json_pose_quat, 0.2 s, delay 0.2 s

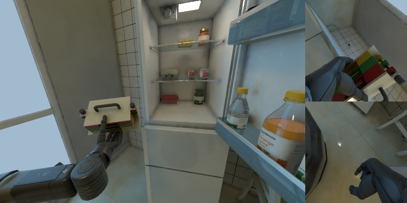R 142 -346 269, -42 0 -91, 91 0 -42, 20, tips 15 23 124, 15 71 125, 6 43 74, -10 40 66, -22 39 59. L 501 358 1089, 75 32 58, -53 -24 81, 96, tips 17 4 125, 20 -113 120, 4 -107 124, -13 -108 121, -28 -104 102. Base. Head 19 9. Camera 167 33 1314, 90 32 -30, 32 -95 -5
{"right": {"position": [0.142, -0.346, 0.269], "rotation": [0.151, -0.690, -0.691, 0.153], "gripper": 0.020, "thumb": [0.015, 0.023, 0.124], "index": [0.015, 0.071, 0.125], "middle": [0.006, 0.043, 0.074], "ring": [-0.010, 0.040, 0.066], "little": [-0.022, 0.039, 0.059]}, "left": {"position": [0.501, 0.358, 1.089], "rotation": [0.484, 0.252, 0.382, 0.746], "gripper": 0.096, "thumb": [0.017, 0.004, 0.125], "index": [0.020, -0.113, 0.120], "middle": [0.004, -0.107, 0.124], "ring": [-0.013, -0.108, 0.121], "little": [-0.028, -0.104, 0.102]}, "base": [0.000, 0.000, 0.000], "head": [0.331, 0.151]}

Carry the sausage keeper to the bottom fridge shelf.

{"right": {"rotation": [0.150, -0.691, -0.691, 0.152], "thumb": [0.015, 0.022, 0.124], "little": [-0.021, 0.039, 0.059]}, "left": {"position": [0.500, 0.357, 1.094], "rotation": [0.488, 0.245, 0.374, 0.750], "gripper": 0.084, "thumb": [0.015, -0.025, 0.128], "index": [0.020, -0.087, 0.127], "middle": [0.004, -0.085, 0.124], "ring": [-0.012, -0.101, 0.123], "little": [-0.027, -0.099, 0.105]}, "base": [0.011, -0.005, -0.052]}
